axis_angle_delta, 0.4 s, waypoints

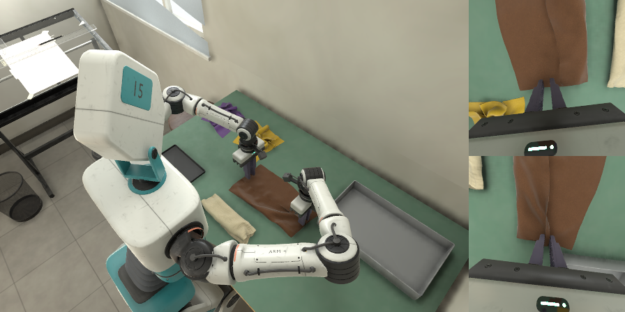R 454 -257 19, 0 0 -100, 100 1 0, 14. L 462 32 20, -1 0 -100, -100 -1 1, 17. Base. Camera -42 -532 1025, 40 52 -76, 74 -67 -7

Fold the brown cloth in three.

right position: 1.3 -0.1 1.4; rotation: -0.22 -0.98 0.00 0.1; gripper: 2.5
left position: 1.2 0.2 1.4; rotation: 0.74 -0.66 -0.13 0.3; gripper: 2.5
base: 0.0 0.0 0.0
